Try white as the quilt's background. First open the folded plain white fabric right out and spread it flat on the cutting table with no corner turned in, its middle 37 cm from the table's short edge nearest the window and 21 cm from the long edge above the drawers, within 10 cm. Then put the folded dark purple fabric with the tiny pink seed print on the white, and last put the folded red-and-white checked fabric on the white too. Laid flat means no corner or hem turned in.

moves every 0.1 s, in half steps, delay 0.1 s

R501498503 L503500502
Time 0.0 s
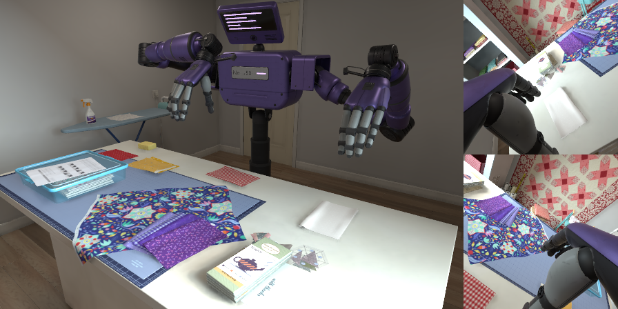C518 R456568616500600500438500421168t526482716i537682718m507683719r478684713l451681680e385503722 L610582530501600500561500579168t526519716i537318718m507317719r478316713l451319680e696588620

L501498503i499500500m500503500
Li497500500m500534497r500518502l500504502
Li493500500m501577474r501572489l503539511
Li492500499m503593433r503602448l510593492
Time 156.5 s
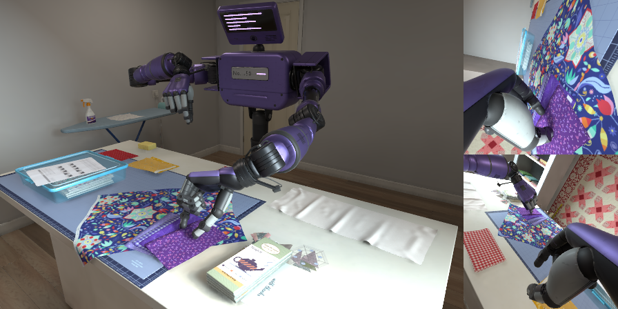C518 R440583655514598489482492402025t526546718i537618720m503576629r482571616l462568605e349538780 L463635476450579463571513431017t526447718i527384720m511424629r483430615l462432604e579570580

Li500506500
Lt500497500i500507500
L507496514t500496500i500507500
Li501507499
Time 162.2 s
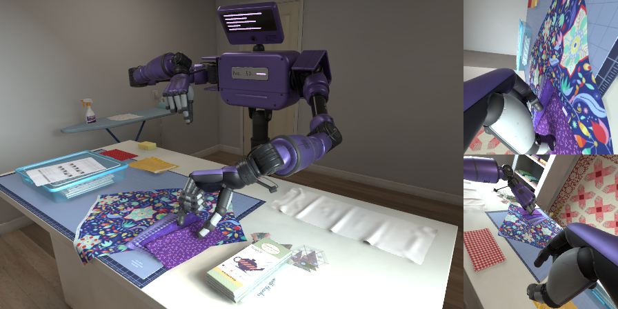C518 R440583655514598489482492402025t526546718i537618720m503576629r482571616l462568605e349538780 L463637481451572451577510437043t525466717i527370719m511424630r483430615l463431604e599590583

L502510501t503500501
L502496504t505500501
Lt506501501
hold
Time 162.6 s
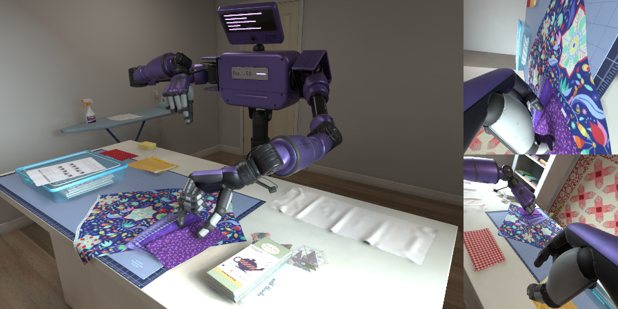C518 R440583655514598489482492402025t526546718i537618720m503576629r482571616l462568605e349538780 L463637481451572451577509437043t524466718i527370719m511424630r483430615l463431604e600590584

R501498503 Lt504500500
hold
hold
L503502499
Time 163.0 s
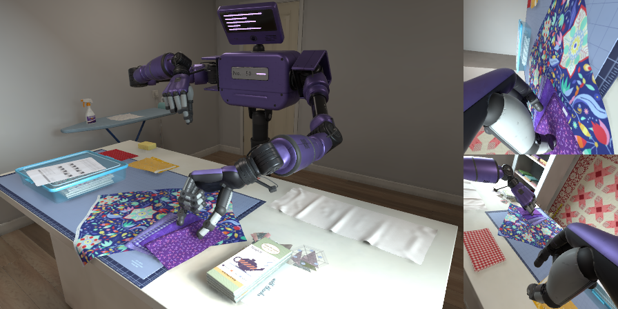C518 R440583655514598489482492402025t526546718i537618720m503576629r482571616l462568605e349538780 L463637481451572451577510437043t526466718i527370719m511424630r483430615l463431604e600590583

hold
Lt504501500
L503504502t504501500
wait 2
Lt502493500i499503500
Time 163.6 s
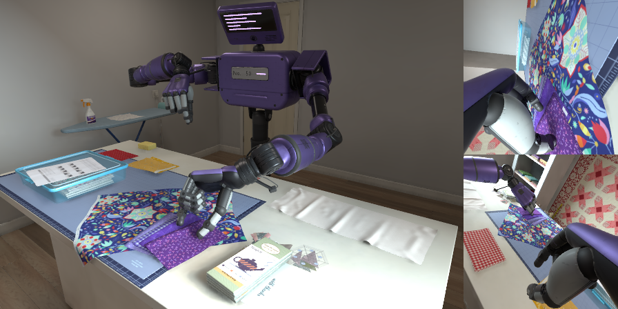C518 R440583655514598489482492402025t526546718i537618720m503576629r482571616l462568605e349538780 L463637481451572451577509437043t526466717i527370719m511424630r483430615l463431604e600590583

L506504499t501492500
L508504498t501492500i500503500
L508502498503500502500t501492500i500504500
L508502498t502493500
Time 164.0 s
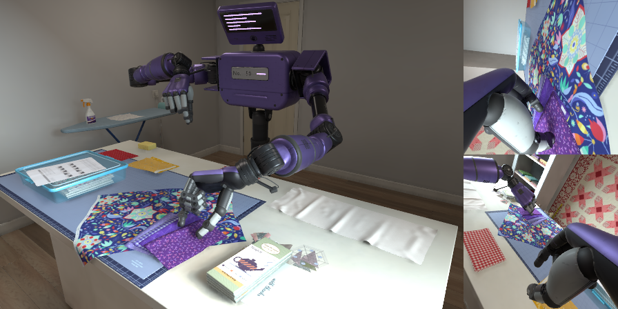C518 R440583655514598489482492402025t526546718i537618720m503576629r482571616l462568605e349538780 L464637481451572451577510437035t524459717i526373719m511424630r483430615l463431604e600590583

L507502497t502493500i500504500
L508502498t502494500i500504500
L508502498502500501500t502494500
L508504498i500504500
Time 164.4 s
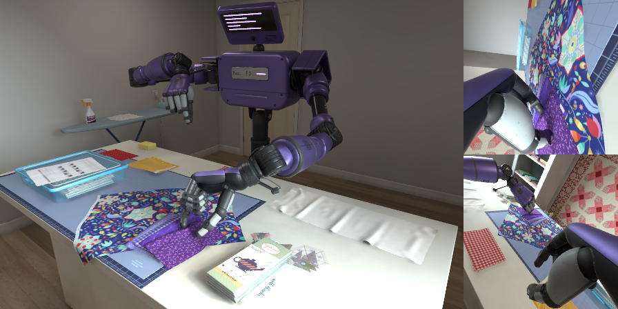C518 R440583655514598489482492402025t526546718i537618720m503576629r482571616l462568605e349538780 L465637480450572452577511437026t524452718i526377719m511424630r483430615l463431604e600589583

L508504498t503496500i500504500
L508506498t503496500i500504500
L508506498502502501500i500504500
L508504498t503497500i500504500
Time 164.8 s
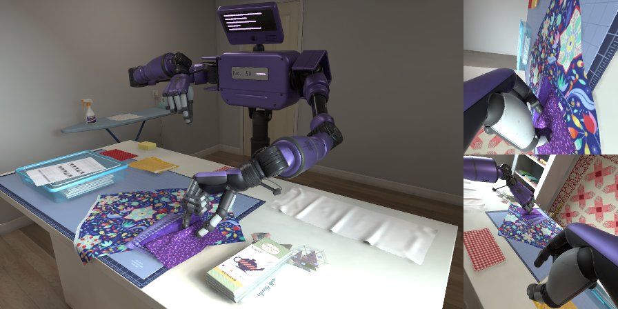C518 R440583655514598489482492402025t526546718i537618720m503576629r482571616l462568605e349538780 L466637479450572452576511437019t523447717i527381719m511424630r483430615l463431604e600589583

L508506498t503497500i500505500
L509506497
Rr501500500 L509504497t503498501i499505500
L509504497t503498501i500505500
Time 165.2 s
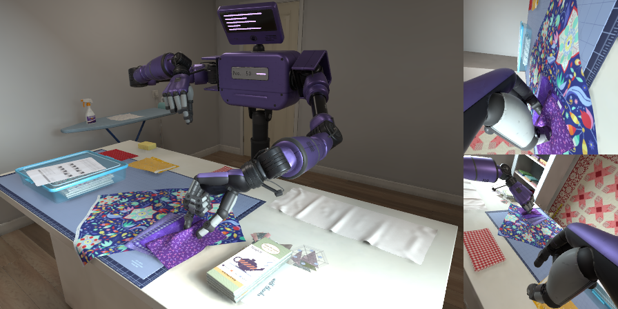C518 R440583655514598489482492402025t526546718i537618720m503576629r482571616l462568605e349538780 L467637478449572453576512436013t523443717i527384720m511424630r483430615l463431604e600589583

L511506498502500501500t503498501i500506500
L511506498t503497501i501507500
Rr499500500 L511506498t503497500i501507499
L511506498t503496500i501508499
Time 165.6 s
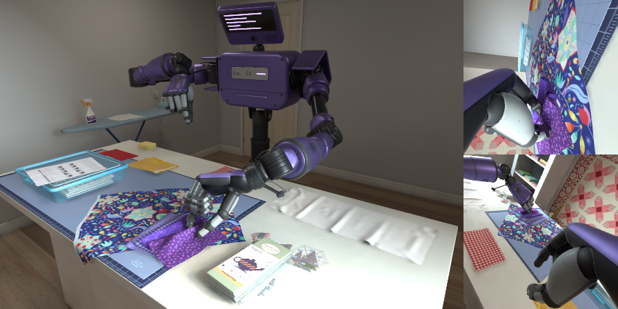C518 R440583655514598489482492402025t526546718i537618720m503576629r482571616l463568604e349538780 L468637478448571453575513436005t524438718i527390720m511424630r483430615l463431604e600589583

L512506496t503496500
L512506496i500505500
L511506498502500501500t502497501i500506500
L511508498t502497501i500502500
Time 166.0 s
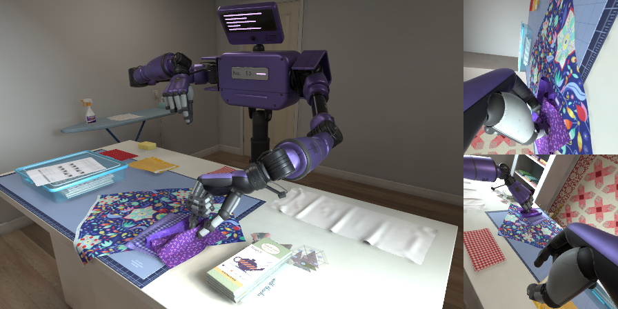C518 R440583655514598489482492402025t526546718i537618720m503576629r482571616l462568605e349538780 L469638477448571453575513435000t524433717i527394720m511424630r483430615l463431604e600588583

Lt502496500
L506506499t503495500
Lt503495500
hold
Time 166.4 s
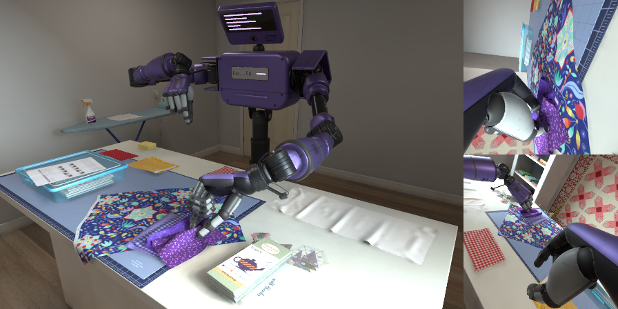C518 R440583655514598489482492402025t526546718i537618720m503576629r482571616l462568605e349538780 L470638476447571454575514435000t524430718i527393721m511423630r483430615l463431604e600588583

Lt503495500
Lt503494498i502511497r500499499
Lt504482493i503522493m500500495r500499496l501500496
Lt505473489i505532489m500501494r500500495
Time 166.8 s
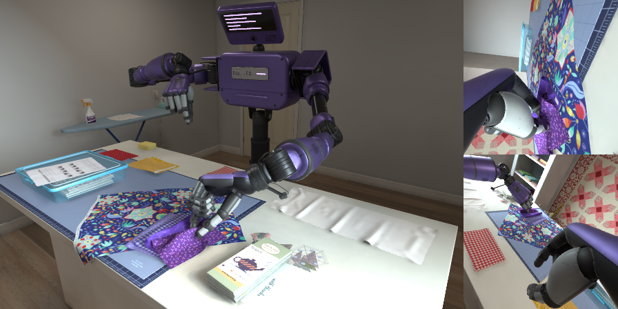C518 R440583655514598489482492402025t526546718i537618720m503576629r482571616l462568605e349538780 L470638476447571454575514435000t524426718i527396720m511423630r483430615l463431604e600588583

L506506502t506471488i506532488m500501494r500500495l501499496
Lt505472489m500500494r500500495l501499496
Lm500500494r500499495l501499496
Lm500500495r500499495l501499496
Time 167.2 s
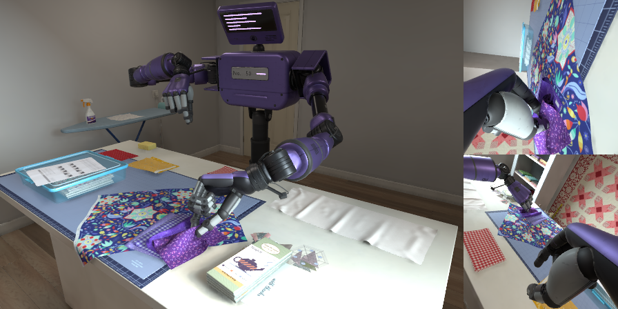C518 R440583655514598489482492402025t526546718i537618720m503576629r482571616l462568605e349538780 L470637476447571454575514435000t525424717i529398720m511424621r483430608l463430598e600588583

Lm500500495r499499495l500499496
Lm500500495r499499495l500499496
Lm500500495r499499495l500499496
L506498502m500499495r500498496l500499496
